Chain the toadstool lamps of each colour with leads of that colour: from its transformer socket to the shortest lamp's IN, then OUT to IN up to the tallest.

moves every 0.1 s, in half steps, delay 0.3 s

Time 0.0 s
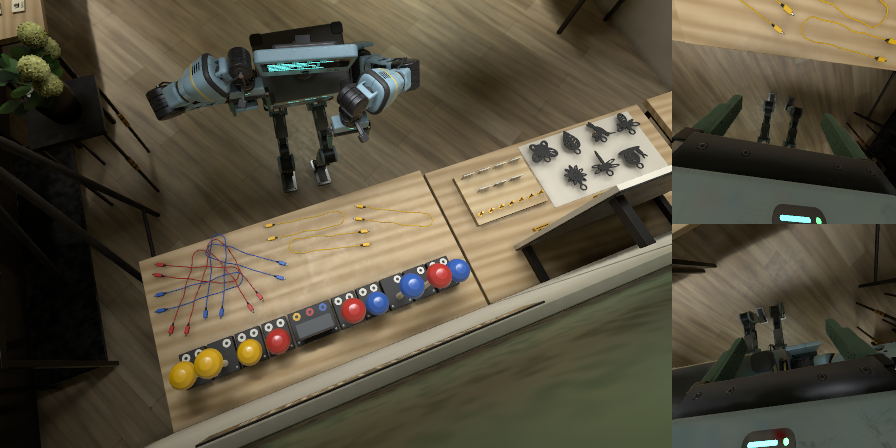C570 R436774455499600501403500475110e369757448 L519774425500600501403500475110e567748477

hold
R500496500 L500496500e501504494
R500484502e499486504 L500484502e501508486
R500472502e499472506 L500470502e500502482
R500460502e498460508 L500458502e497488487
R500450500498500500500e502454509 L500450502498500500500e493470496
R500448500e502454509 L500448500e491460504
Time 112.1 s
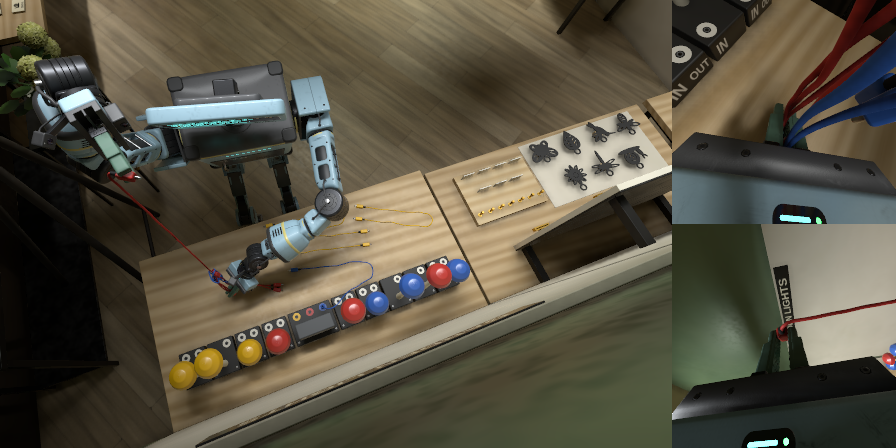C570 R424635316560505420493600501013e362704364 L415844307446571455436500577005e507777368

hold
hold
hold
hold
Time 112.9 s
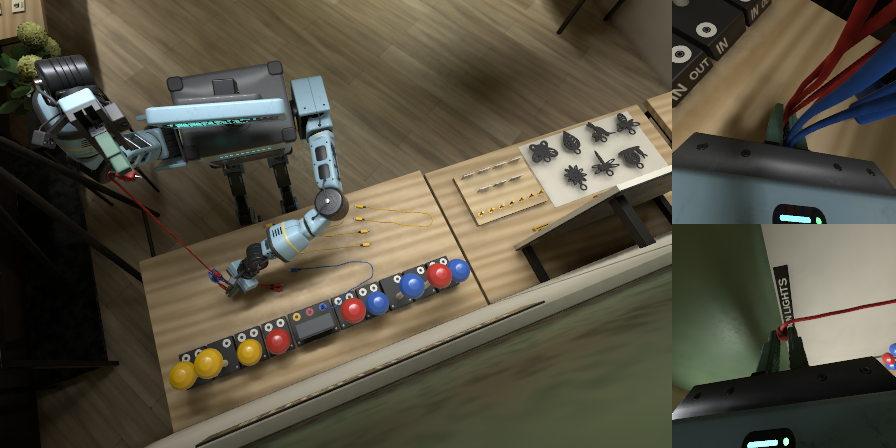C570 R424635316560505420493600501013e362704364 L415845307446571455436500577005e507777368

hold
hold
hold
hold
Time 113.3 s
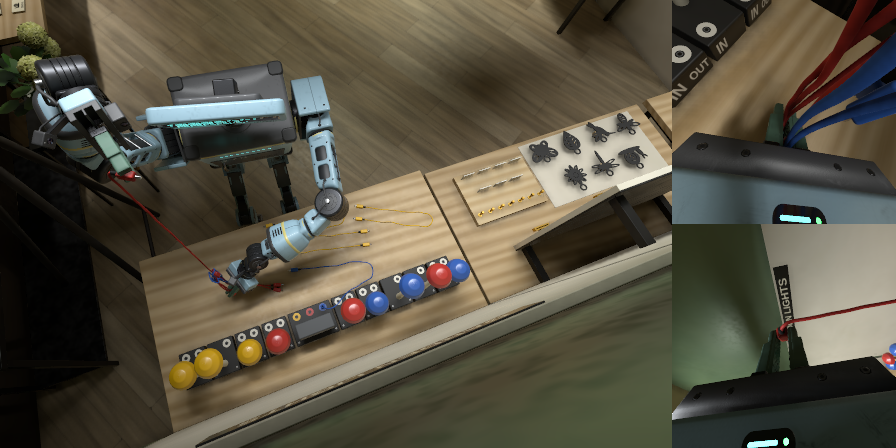C570 R424635316560505420493600501013e362704364 L415845307446571455436500577005e507777368

hold
hold
L502506499
R500496500
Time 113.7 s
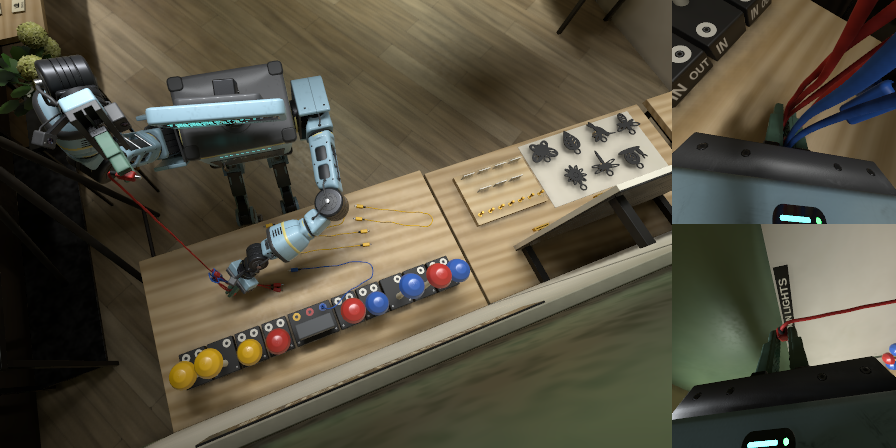C570 R424635316560505420493600501013e362704364 L415845307446571455436500577005e507777368

Re511500497
R500496500 L500506500
R500496500
R498494500e509498496
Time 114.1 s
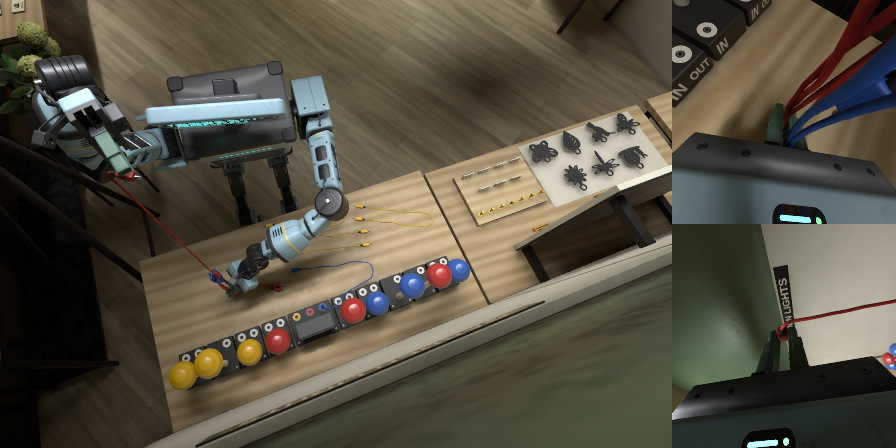C570 R424635316560505420493600501013e362704364 L415845307446571455436500577005e507777368

R498492501e512498495
R500492500e509496496 L500508500
R500492500e507496498
R500490500e506494499
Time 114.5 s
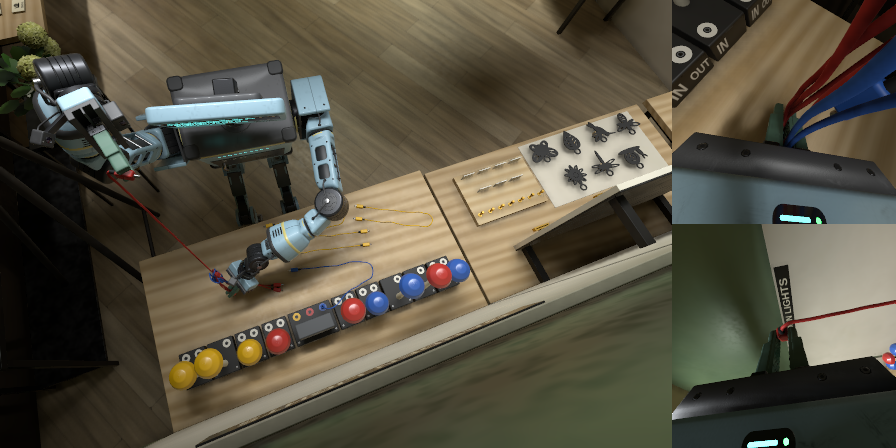C570 R424634316560505420493600501013e364704363 L415844307446571455436500577005e507776368

R500490500e506494501
R500490502e506494501
R500488502e508492502
R500486502e508492502
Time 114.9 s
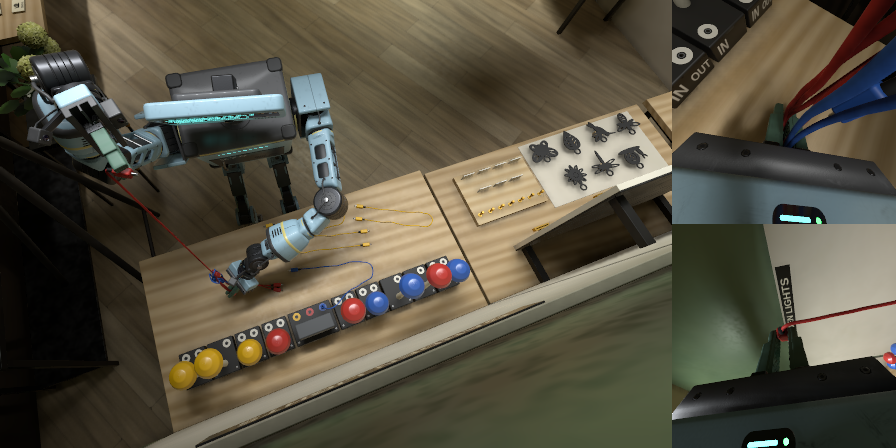C570 R424632316560505420493600501013e366703362 L415844306446571455436500577005e506775369

R500486502e506490501
R500486502e506490501
R500484502e506490501
R500484502e506490501
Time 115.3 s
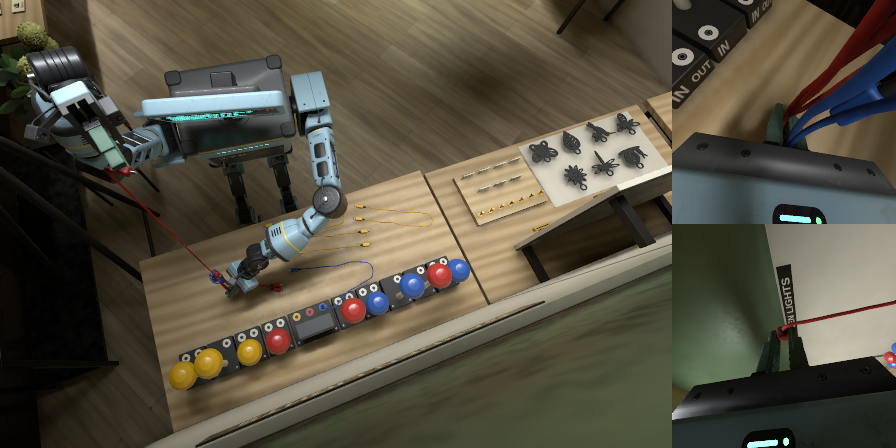C570 R424631316560505420493600501013e368702362 L415844306446571455436500577005e505774369

R498482501e505490503
R500482502e505490503
R499480504e505490503 L503520505
R500500500500500500500e500502500 L500500500500500500500e500502500
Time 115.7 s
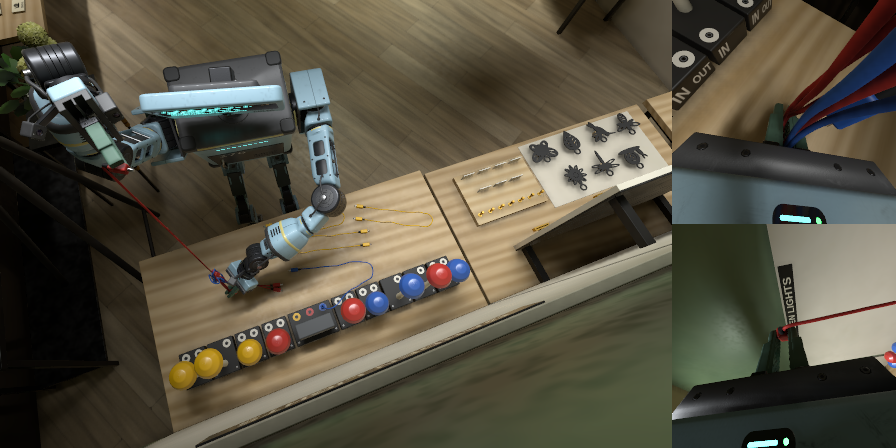C570 R424629316560506420492600502013e369700362 L415843306446570454436500577005e504773370

hold
R499500498
hold
hold
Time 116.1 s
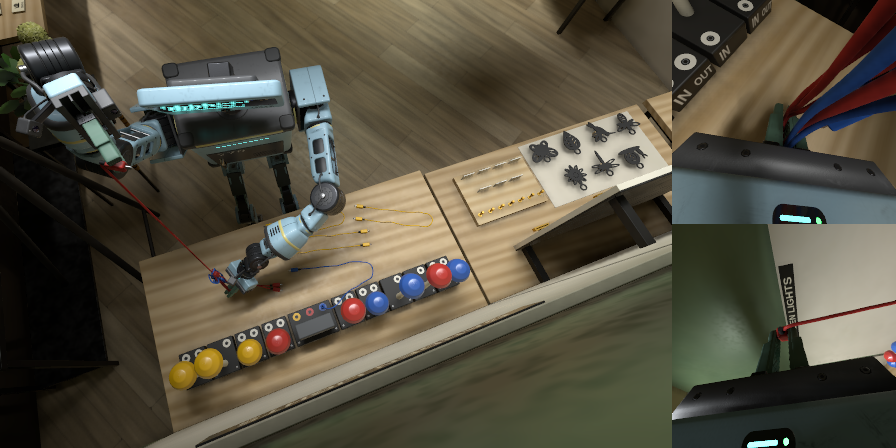C570 R424628316560507421492600503013e370698362 L415841306445570454436500577005e504771371

L501512502
hold
hold
hold
